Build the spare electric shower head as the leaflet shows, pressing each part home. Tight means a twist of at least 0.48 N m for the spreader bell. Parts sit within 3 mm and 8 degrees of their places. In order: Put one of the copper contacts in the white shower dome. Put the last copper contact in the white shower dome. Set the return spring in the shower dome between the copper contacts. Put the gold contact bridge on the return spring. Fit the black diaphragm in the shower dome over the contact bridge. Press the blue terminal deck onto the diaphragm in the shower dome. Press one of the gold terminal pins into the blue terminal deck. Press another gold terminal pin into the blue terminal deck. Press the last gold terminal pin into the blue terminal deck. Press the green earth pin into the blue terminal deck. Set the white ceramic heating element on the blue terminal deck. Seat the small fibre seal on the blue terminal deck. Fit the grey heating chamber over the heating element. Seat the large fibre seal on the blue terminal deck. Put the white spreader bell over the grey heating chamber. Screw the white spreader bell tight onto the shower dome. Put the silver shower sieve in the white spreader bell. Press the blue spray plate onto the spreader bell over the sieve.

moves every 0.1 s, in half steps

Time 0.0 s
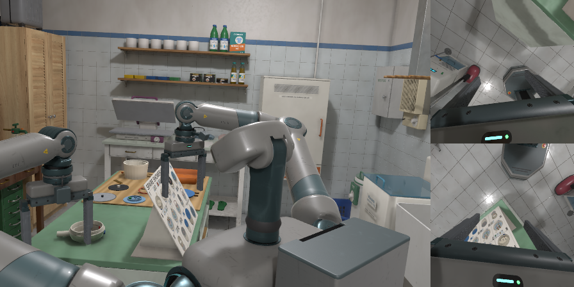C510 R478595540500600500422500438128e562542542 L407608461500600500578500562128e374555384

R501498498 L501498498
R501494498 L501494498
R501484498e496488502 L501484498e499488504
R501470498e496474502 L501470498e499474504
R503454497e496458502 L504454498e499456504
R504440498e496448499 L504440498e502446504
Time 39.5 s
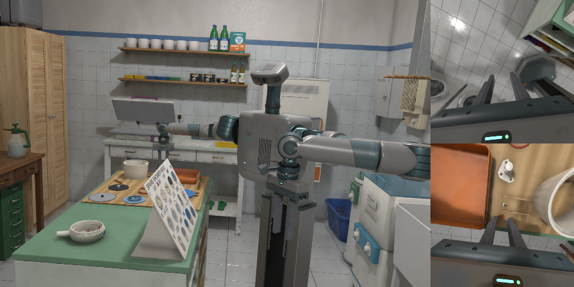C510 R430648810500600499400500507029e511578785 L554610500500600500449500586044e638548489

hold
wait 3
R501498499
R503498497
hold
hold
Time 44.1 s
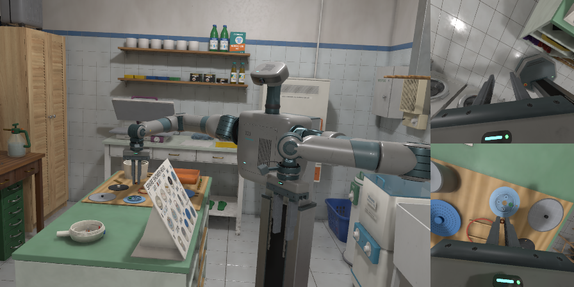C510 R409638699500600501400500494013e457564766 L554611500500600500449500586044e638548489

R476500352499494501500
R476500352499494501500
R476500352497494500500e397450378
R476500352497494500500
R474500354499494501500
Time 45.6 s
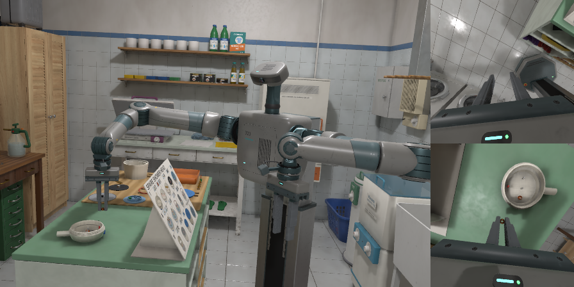C510 R392639606501600501402501482013e415547684 L554611500500600500449500586044e639548490

R476502355499496501500
R476506358499496501500
R480514378497496503500
R483522406497496503500
R489520444
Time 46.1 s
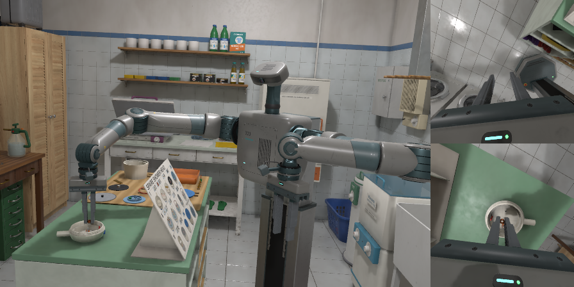C510 R387641581501600501402501480013e417552656 L554611500500600500449500586044e639548490

R493512475
hold
hold
hold
hold
hold
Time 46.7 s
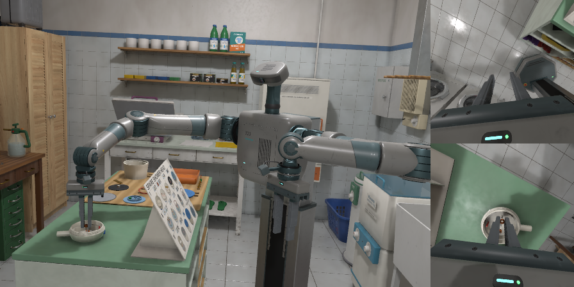C510 R386643575500600500402500479013e418554652 L555611500500600500449500586044e639548490

hold
R500498506
hold
hold
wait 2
R502516504
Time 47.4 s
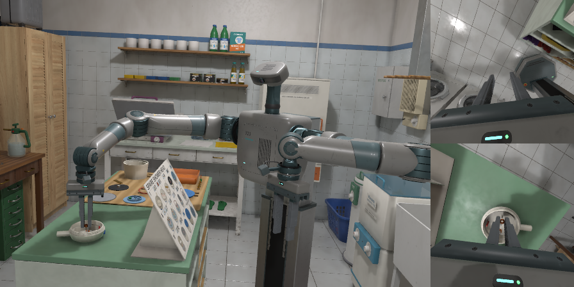C510 R386643576500600500402500479013e418554652 L555611500500600500449500586044e639548490

R502532504
R502540504
R500536503
R500528500
R501520501
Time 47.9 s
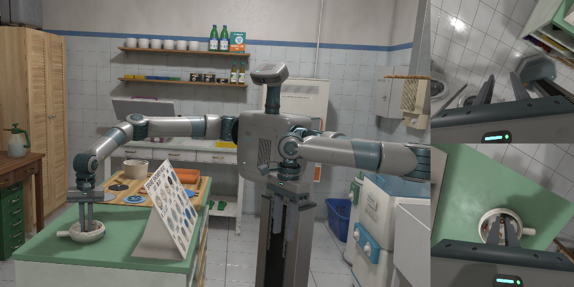C510 R386650576500600500402500479013e418558652 L554611500500600500449500586044e639548490

R503512503
hold
hold
hold
R500510503
R500520503
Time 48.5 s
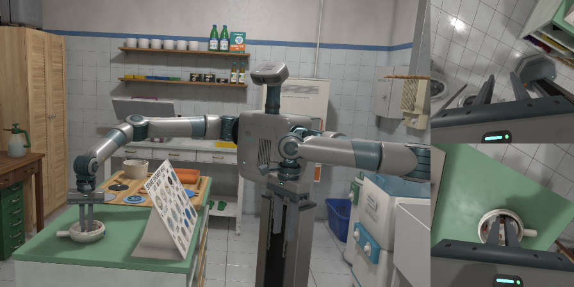C510 R386652576500600500402500479013e418559651 L555611500500600500449500586044e639548490

R500524503
R501520501
R501512501
hold
hold
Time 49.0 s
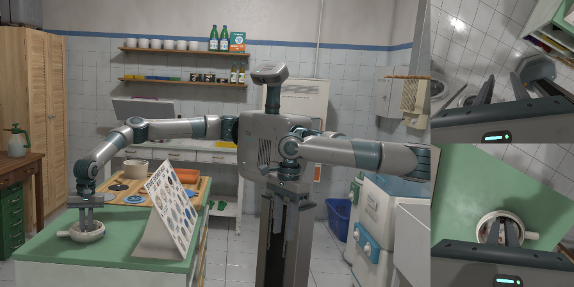C510 R386656576500600500402500479013e418561651 L555611500500600500449500586044e639548490

hold
R500502503501500499510
R500502503500500500506
hold
hold
